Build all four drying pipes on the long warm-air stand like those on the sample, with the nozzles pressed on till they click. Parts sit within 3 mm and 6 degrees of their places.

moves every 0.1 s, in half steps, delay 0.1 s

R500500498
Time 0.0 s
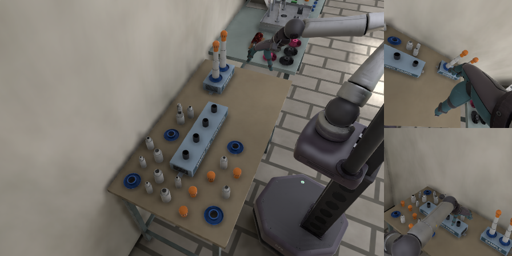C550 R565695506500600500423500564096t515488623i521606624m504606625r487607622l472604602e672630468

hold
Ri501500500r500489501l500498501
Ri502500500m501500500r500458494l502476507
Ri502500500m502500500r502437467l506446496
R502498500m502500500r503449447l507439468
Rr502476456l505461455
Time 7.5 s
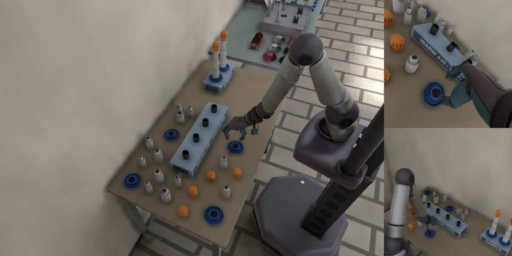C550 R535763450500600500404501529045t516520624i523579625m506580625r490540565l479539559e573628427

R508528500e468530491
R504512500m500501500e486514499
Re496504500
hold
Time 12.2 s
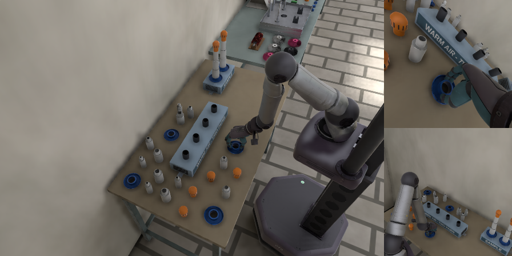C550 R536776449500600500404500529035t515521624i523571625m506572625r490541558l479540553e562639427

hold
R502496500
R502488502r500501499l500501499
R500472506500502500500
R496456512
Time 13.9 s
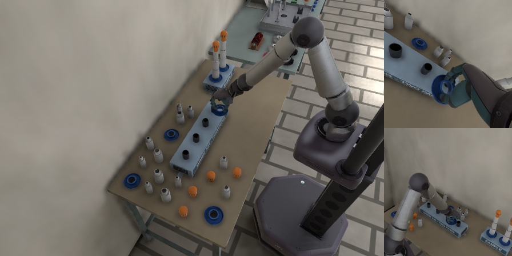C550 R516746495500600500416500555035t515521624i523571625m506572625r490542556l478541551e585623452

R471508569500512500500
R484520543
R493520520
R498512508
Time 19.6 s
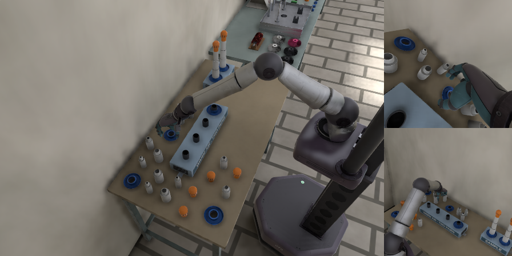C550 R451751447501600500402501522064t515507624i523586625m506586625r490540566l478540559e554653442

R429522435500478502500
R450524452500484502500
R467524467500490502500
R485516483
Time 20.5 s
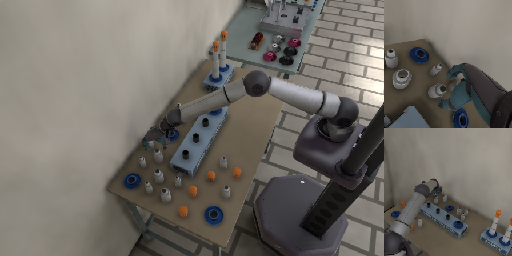C550 R439756436500600500401500510064t515507624i523586625m506586625r490540566l478540559e548666440

R502540504
R504558504t500506500i500495500m500495500
R502560502t500505500i500495500m500495500
R504548502i500495500m500495500
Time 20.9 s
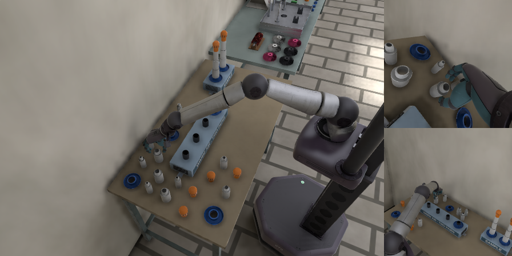C550 R439766437500600500401500510050t516515624i523579625m506579625r490540566l478540559e546671440

R502534500t500504500i500495500m500495500
R504516500t499504500i500495500m500495500
Ri500495500m500495500
Rt500504500i500495500m500495500
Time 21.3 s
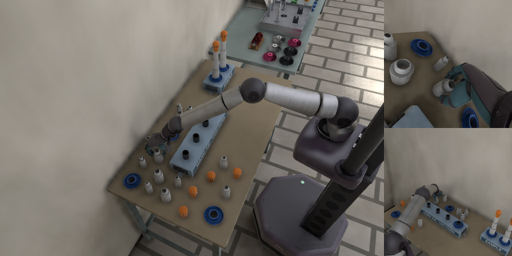C550 R440769437500600500401500510039t515519624i523573625m506573625r490540566l478540559e545675440

Rt500504500i500495500m500495500
R502498500t501500500i500498500m500495500
Rt500501500m500499500
Rt501519496i499492498m500493497r500500499l501500499
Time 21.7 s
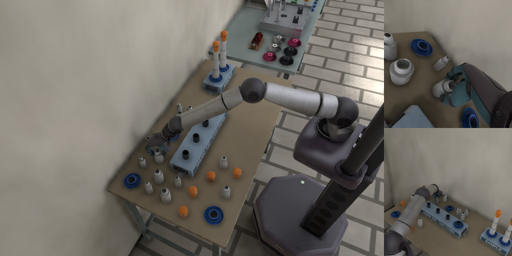C550 R440769437500600500401500510037t515518624i523571625m506570626r490540566l478540559e545675440

R502496500t503537488i499484495m499485493r500500497l501500498
R502490500t505546480i498477492m499479490
R504480502r500500497l501500497
R510466508t505545480i497476492m500478491r500500497
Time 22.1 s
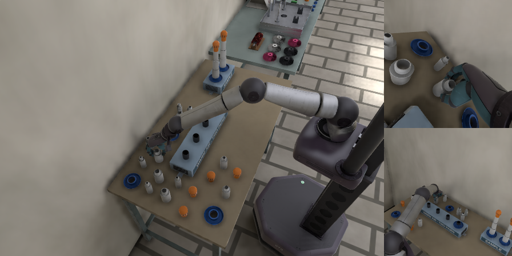C550 R439768437500600500401500510032t515523624i524571625m506569625r490540563l479540557e546674440

R523454517500504500500l501500498
R541446534500508500500t505544480r500500497l500500498
R560442552500512500500
R577442569500516500500r500501497l500500498
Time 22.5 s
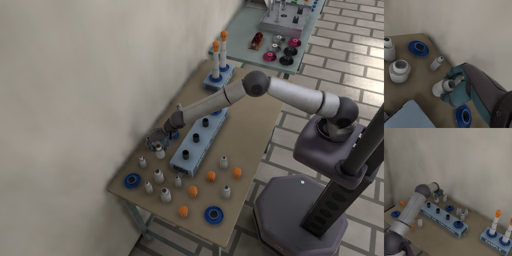C550 R446759443500600500401500515032t515523624i525570625m508569625r490540559l479540554e549663442

R589444577500518500500
R595448582500518498500r500501498l500501498
R597452584500518498500
R597454586500520498500
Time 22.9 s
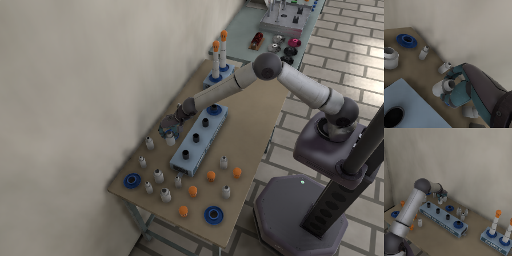C550 R460751455500600500403500524032t515523624i525570625m508569625r490541557l478541552e558647445

R597456586500520500500t506544480r500501499l500501499
R597460586500520500500
R599462586500520500500
R599464586500520498500r499502499
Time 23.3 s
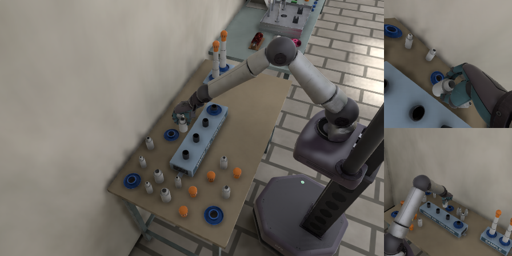C550 R478744472499600500407499537032t515523624i525570625m508569625r490542556l478541551e569635447

R599466588500520498500
R599470586500520500500
R599474588500520500500
R601480588500520500500
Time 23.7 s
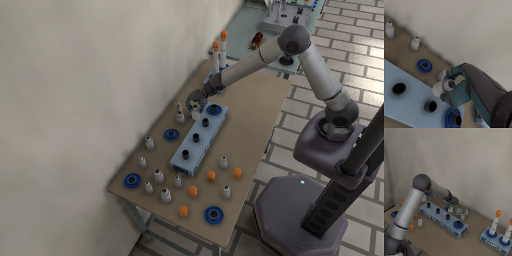C550 R493740485500600500411500546032t515523624i525570625m508569625r489543556l478542551e579627451

R599484588500520500500
R593496580500518498500
R579506569500516498500
R556518548500512500500
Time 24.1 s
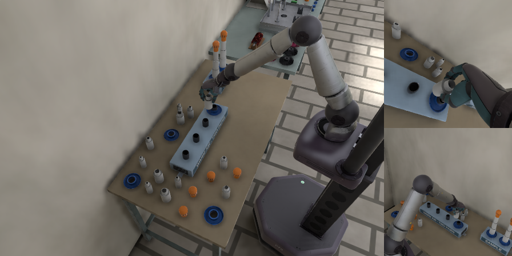C550 R509739500500600500418500557032t515523624i525570625m508569625r489543556l478542551e587624455

R535524531500508500500t507545480
R519520513
hold
hold
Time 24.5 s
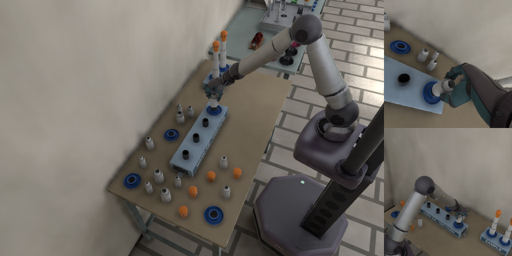C550 R512742503500600500419500559032t517522624i525570625m508569625r489543556l478542551e587625457

R502498500
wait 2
R504502502
R504506504
R504510504498500500500
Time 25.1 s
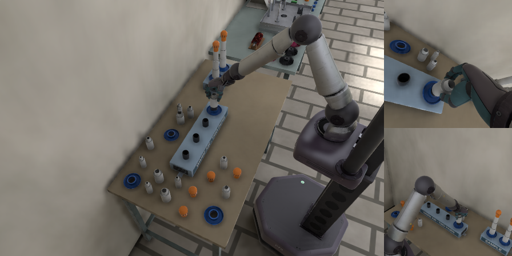C550 R513743503500600500419500559032t517522624i525570625m508569625r489543556l478542551e586625457

R504512504
R502512502
R502512500500500500500
R502512500
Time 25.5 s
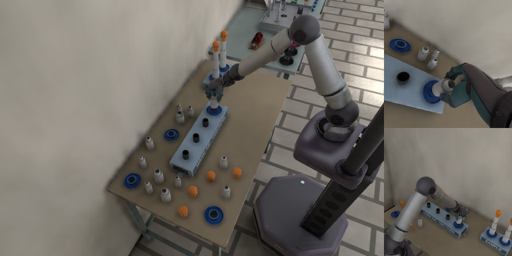C550 R513745503500600499419501559032t517522624i525570625m508569625r489543556l478542551e585626459

R502512500
R504512500
R502512500
R502512500
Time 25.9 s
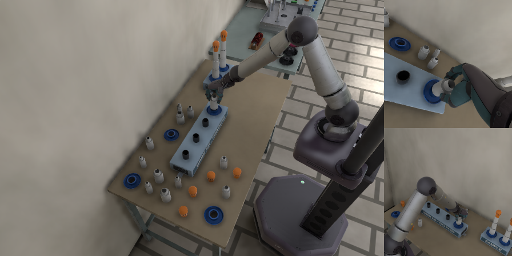C550 R513747503500600499419501559032t517522624i525570625m508569625r489543556l478542551e584627459

R502512500
R504512500
hold
hold
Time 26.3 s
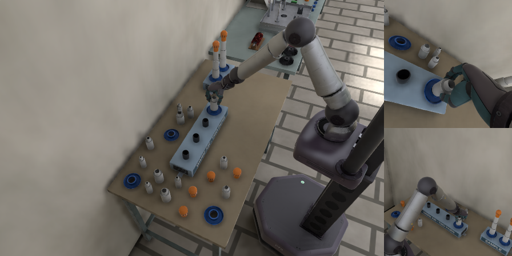C550 R513749503500600500419501559032t517522624i525570625m508569625r489543556l478542551e582628459

hold
R502500500t502525493i498487497m499489496
R502498500t500499500i500499500m500499500
R502494500t500498500i500502500m500502500
R504486500t500496500i500504500m500504500
R504472500t500491499i500510500m500510500r500499502l500499501
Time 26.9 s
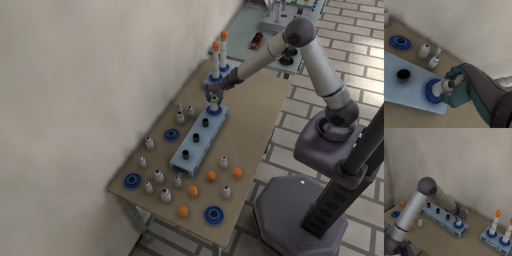C550 R513749503501600499419501559038t517519624i525573625m508571625r489543556l478542551e583628459

R500454500t499487499i499515500m499514500r501496503l501497503
R492434500500502500500t498492500i499508500m499509500r500499505l501498505
R476420503500504500500t498498500i499502500r500499504e532476491
R444432508500510500500r500500506e497496486
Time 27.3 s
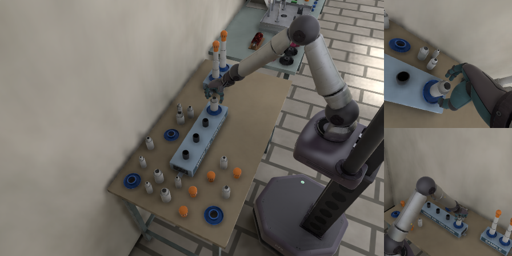C550 R512741503500600500419501559061t516508624i524585625m507583625r490541560l478539555e588624457

R412458513500516500500r500499505l500501503e457520484
R391500516500520500500i500499500e417550481
R386532514500522500500r500500502l500500502e399570482
R394558514502522500500e393584484
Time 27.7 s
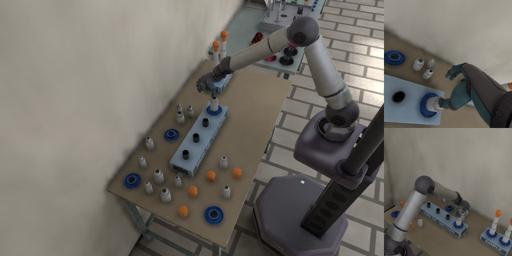C550 R497735506501600499425501566058t515510624i524583625m507583625r490540565l478540558e578630455

R404574514502520502500t500501500l501500501e399592486
R428582511502514502500l501500501
R452582508502510502500
R476568503l500499501
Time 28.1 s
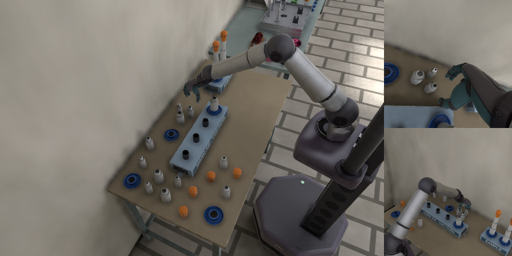C550 R481749508501600499433501574057t515511624i524583625m507583625r490540566l479540559e563644454

R492550500
R500528500
hold
hold
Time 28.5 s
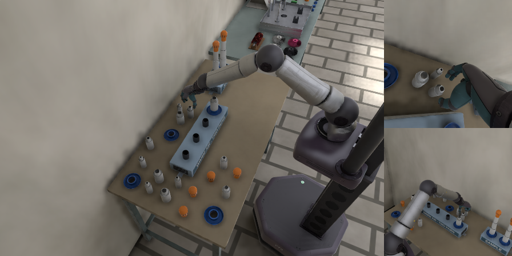C550 R480756508500600500434500575057t515511624i524583625m507583625r490540566l478539560e559649453

hold
R504520500t500506500i500495500m500495500
R504540500
R504558500i500495500m500495500
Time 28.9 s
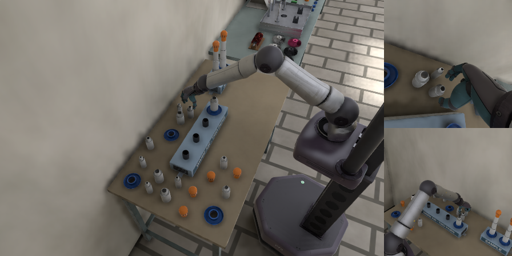C550 R480760508500600500434500575048t515515624i524579625m507579625r490540566l478539560e558651453

R502558500t500504500i500495500m500495500
R502546500t500504500i500495500m500495500
R502532500i500495500m500495500
R504518500t500503500i500495500m500495500
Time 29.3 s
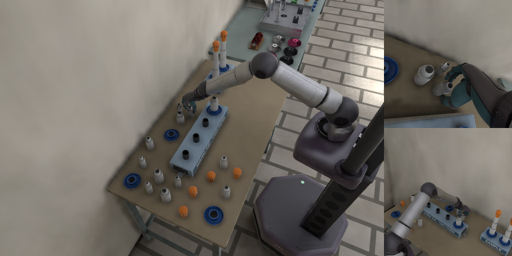C550 R480768508500600500434500575039t515519624i524573625m507574625r490540566l478539560e555657453

Rt500503500i500495500m500495500
Rt500503500i500495500m500495500
Rt500503500i500495500m500495500
R502498500t500503500i500495500m500495500
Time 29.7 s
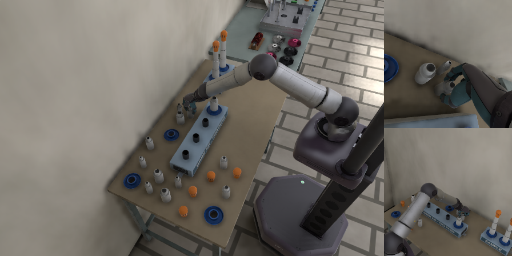C550 R480769508500600500434500575031t515522624i524568626m507568625r490540566l478539560e555657452

Rt500499500i500499500m500495500
Rt500509499i499495499m500496499l500500499
Rt502528492i498487496m499489495r500500497l501501498
R502492500t504542484i497481493m499483492l501500497
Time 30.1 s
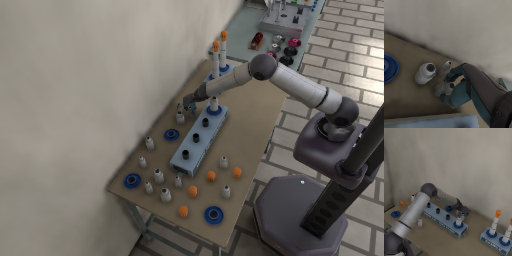C550 R480769508500600500434500575028t515523624i524566626m506565625r490540565l478539559e555658452

R502482500t503533488i498484494m499486493r500500497l501501497
R504462500t503533488i498481494m499484493r500500497
R508442500r500500497l501500498
R516418499500498500500r500500497l500500498
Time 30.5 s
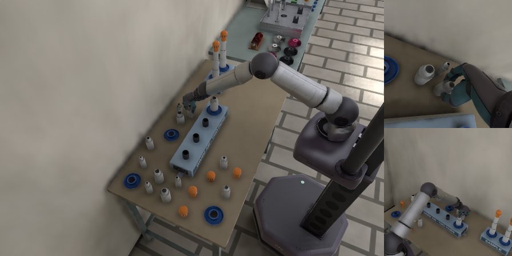C550 R480764508500600500434500575026t515524624i524566626m506565625r490540561l479540556e556654452

R526400497500494500500
R542386492500492500500r500501497l500500498
R556380492500490500500
R570382489498488500500t504535487i496480493m500484493r500501498l500501498
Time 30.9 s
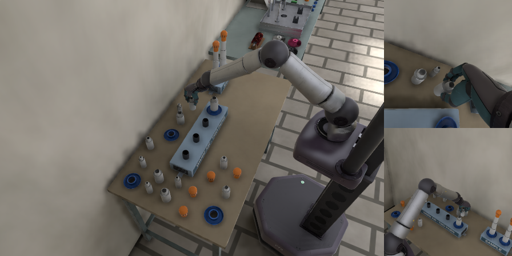C550 R485746507500600501431500572026t515524624i525566626m506565625r490541558l479540553e566640452

R580386487498484500500t505539483i496478491m500482491r500501498
R589396485498482500500t505543480i496476490m499480490
R597406484500480500500t506545479i497475490m499479490r499501499l500501499
R599434484500482500500r499501499
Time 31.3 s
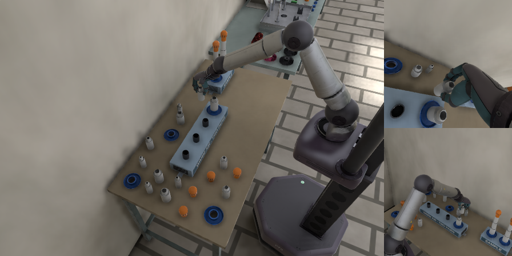C550 R502727504500600500423499564025t515525624i525565626m505564625r490542557l478541552e585624453

R591462484500482498500l500501499
R568496489
R540516494498492498500
R518520497t506538484i494479492m498482492r500501499
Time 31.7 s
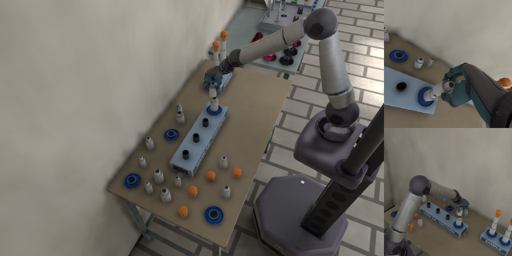C550 R512725503500600500419500559025t514525624i527565626m507564625r490542556l478542551e596618455

Rt506532488i494482493m499485493
hold
Ri496481493
hold
